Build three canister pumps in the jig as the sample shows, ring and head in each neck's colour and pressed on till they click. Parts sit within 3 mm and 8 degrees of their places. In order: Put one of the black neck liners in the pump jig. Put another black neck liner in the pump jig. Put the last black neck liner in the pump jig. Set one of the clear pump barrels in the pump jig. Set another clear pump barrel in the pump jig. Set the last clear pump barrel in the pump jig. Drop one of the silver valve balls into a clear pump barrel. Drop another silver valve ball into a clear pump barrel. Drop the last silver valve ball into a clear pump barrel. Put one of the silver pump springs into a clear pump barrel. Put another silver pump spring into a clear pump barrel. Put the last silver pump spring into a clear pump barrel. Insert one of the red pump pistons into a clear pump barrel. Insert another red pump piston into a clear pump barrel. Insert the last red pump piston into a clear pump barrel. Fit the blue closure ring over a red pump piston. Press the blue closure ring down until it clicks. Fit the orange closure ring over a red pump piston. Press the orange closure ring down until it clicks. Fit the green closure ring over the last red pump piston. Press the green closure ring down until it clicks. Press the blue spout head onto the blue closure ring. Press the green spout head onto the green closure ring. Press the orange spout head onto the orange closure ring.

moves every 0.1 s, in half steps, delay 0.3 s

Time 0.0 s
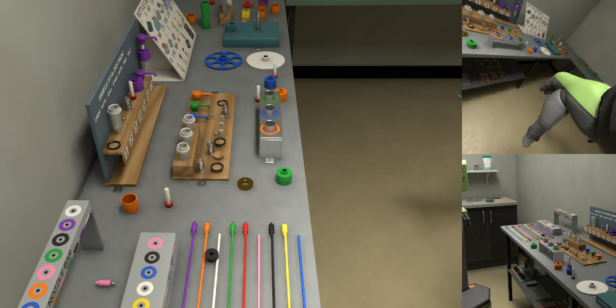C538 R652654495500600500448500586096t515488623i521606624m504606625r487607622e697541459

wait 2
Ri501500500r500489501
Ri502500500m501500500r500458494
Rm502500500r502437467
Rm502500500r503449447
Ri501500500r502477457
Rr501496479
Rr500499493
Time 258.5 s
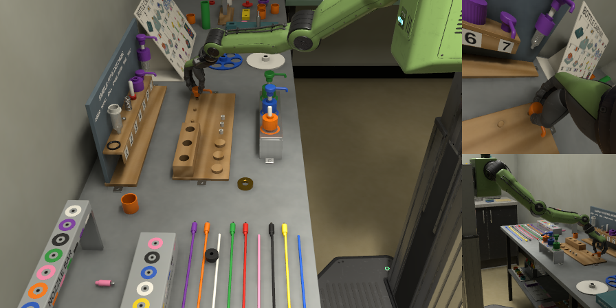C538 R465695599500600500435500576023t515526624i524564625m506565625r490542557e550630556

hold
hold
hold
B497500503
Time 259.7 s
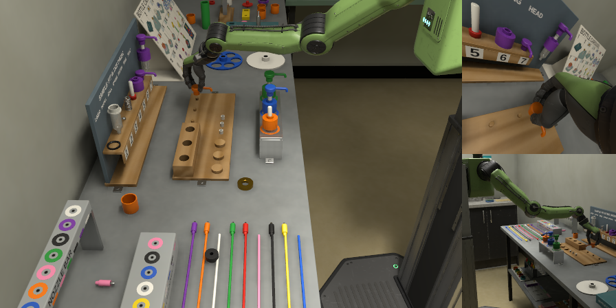C538 R467686584500600500431500572023t515526624i524564625m506565625r490542556e557630551

B432495574
B435495571
B439496564
R498502501 B446497557
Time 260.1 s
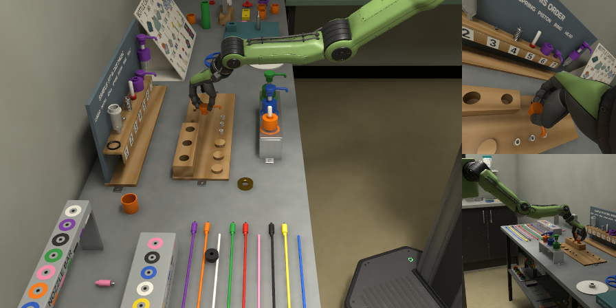C538 R476686549500600500416500554023t515526624i524564625m507565625r490542556e569630540

B455498547
R498502501 B466498536
R496504500t502515497r500501499 B478499524
R496504500 B490499511
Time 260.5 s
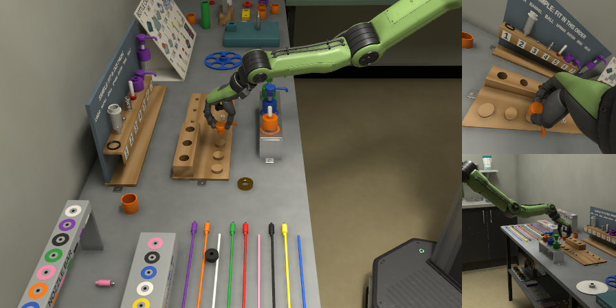C538 R489686525500600500408500538023t515526624i524564625m507565625r490542556e583630532

R496504502
hold
hold
hold
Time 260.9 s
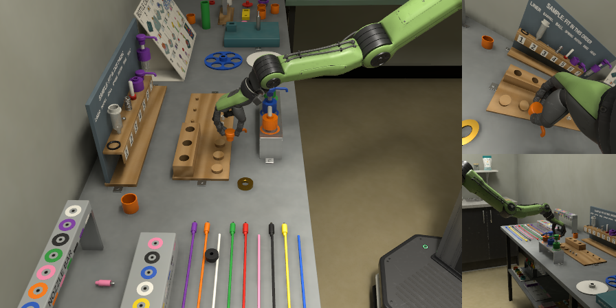C538 R494686519500600500406500533023t516526624i524564625m507565625r490543556e589630531

hold
hold
hold
hold
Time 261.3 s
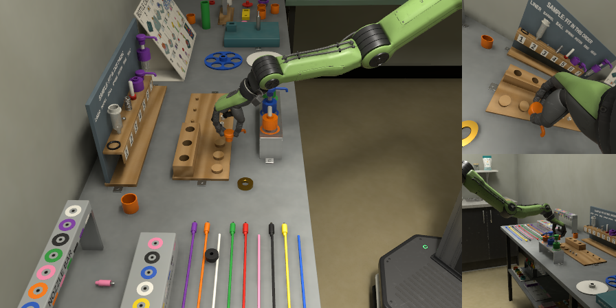C538 R494686519500600500406500533023t516526624i524564625m507565625r490543556e589630531

hold
R504470500500506500500 B500500500
R511438504500512500500
R527414512500520500500
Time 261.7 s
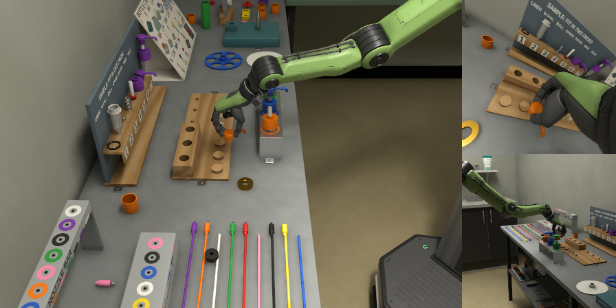C538 R494686518500600500405500533023t516526624i524564625m507565625r490543556e589630530

R548412520500528500500
R569424526500534500500
R583442533499538498500
R587464533499540498500
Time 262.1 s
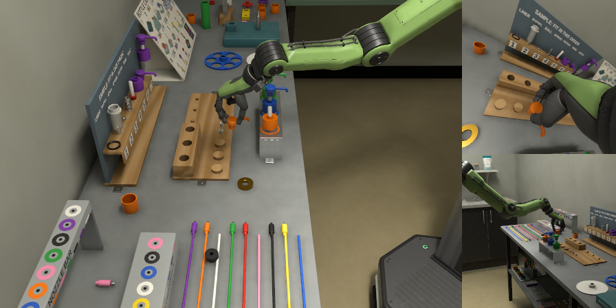C538 R497674520500600500409500542023t516526624i524564625m507565625r490543556e590631534

R584478531499540498500
R574488528501536497500
R558492522501530497500
R534494513502518499500
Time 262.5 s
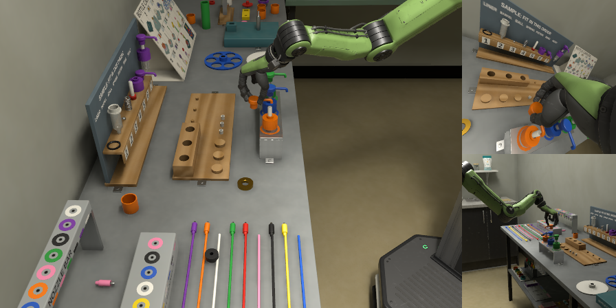C538 R514663526499600500424499565023t516526624i524564625m507565625r490543556e595633545

R513498505500508500500
hold
hold
R496510495499498494500t502518494i498491497m499492497
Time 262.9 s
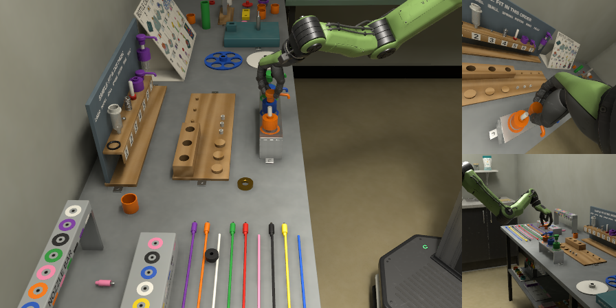C538 R524661530499600500436499577023t516526624i524564625m507565625r490543556e600634551

R493520490499494492500t503529489i497485495m499487494r500499501
R493524490t504534486i497482494m499484493
R498522495499496498500t504534486i497481494m500483493
R503520501t503534486i497481493
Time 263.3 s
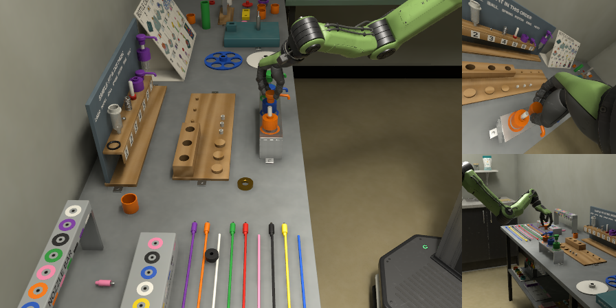C538 R523662530502600500436501577023t516527624i524564625m506565625r490543556e599634550

R503520503500498500500m499482493r500501499
R504522505500498500500
R502528504
R501532506499498498500
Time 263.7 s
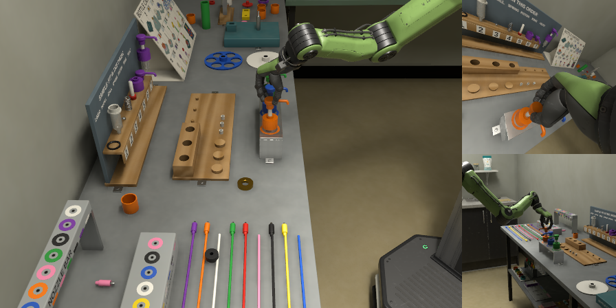C538 R523666529503600499434503575022t516528624i525564626m507565625r490543556e600636548

R501538508501498497500
hold
hold
hold
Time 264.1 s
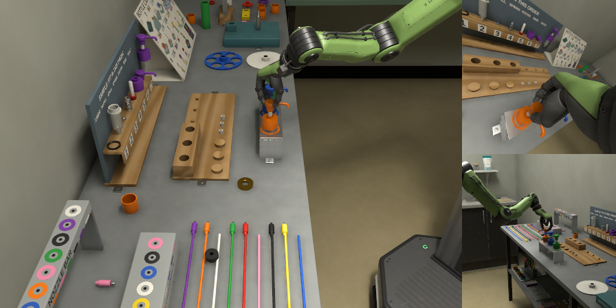C538 R523669529502600499433502574021t516527624i524563625m505564625r490543555e601636549

R501518502501498497500
R502508499t502526491i497486496m500487495
R500506500t500509498i499495499m500495499
R500506500t500499500i500501500m500501500
